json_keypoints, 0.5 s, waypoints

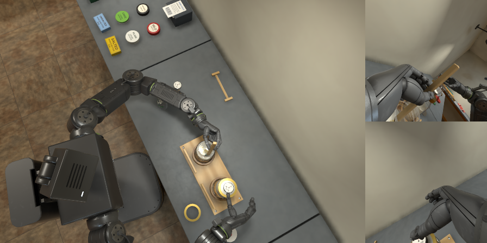R 549 -240 1079, 44 78 -45, 87 -50 -2, 76, tips 13 -5 105, 18 83 105, 3 84 105, -11 84 102, -23 84 88. L 522 -25 1043, -37 -93 6, -93 37 -1, 9, tips 13 -29 104, 19 -50 106, 4 -50 105, -8 -36 47, -18 -35 43. Base. Camera 354 -159 2009, 9 27 -96, 95 -31 0
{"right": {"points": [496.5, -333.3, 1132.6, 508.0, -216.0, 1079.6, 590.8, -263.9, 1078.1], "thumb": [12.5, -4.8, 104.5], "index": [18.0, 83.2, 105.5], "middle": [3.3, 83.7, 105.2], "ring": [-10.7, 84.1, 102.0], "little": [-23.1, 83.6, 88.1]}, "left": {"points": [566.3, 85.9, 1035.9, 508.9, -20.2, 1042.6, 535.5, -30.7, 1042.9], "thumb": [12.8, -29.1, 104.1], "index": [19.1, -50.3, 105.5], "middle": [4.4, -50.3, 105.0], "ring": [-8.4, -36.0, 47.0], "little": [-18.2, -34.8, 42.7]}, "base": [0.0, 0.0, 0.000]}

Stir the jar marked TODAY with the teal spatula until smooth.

{"right": {"points": [495.6, -332.0, 1134.0, 506.8, -215.0, 1079.9, 590.5, -263.5, 1078.9], "thumb": [12.1, -5.6, 104.6], "middle": [3.3, 83.3, 105.2], "ring": [-10.7, 84.3, 102.0], "little": [-23.0, 83.8, 88.0]}, "left": {"points": [535.9, 91.3, 1031.5, 483.1, -16.3, 1042.6, 501.8, -23.6, 1042.9], "thumb": [14.5, -48.1, 96.1], "index": [18.0, -37.8, 101.1], "middle": [4.3, -42.1, 101.4], "ring": [-8.5, -36.2, 47.0], "little": [-17.9, -34.8, 42.6]}, "base": [-0.1, 0.2, 0.000]}
